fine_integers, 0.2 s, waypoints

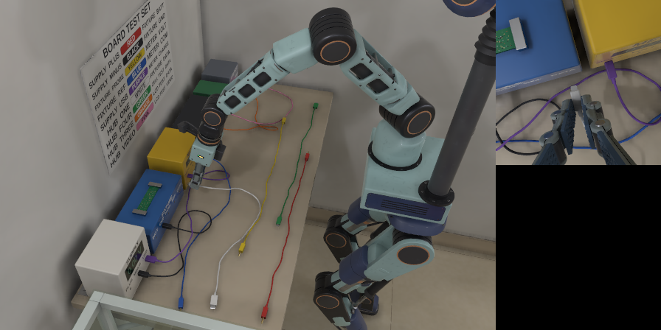R 573 164 90, 26 0 -97, 0 -100 0, 12. Base. Camera 165 1074 1074, 19 -70 -68, -96 -27 0
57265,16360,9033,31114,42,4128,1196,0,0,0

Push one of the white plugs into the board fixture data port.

58332,17381,6533,31199,236,4169,8,-3,2,0
